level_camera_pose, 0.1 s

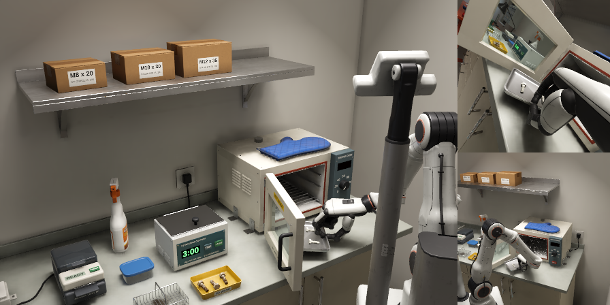R 338 872 1420, -38 92 7, -91 -38 16, 0, tips 25 58 154, 27 77 156, 9 62 91, -14 58 81, -31 59 73. Camera 906, 0 35 94, 100 1 0
R584718605462592507409462516000t500500500i500500500m500500500r500500500l500500500

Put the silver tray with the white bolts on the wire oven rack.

R584718605462592508409462516000t503519489i504481488m500502499r500502499l500500499
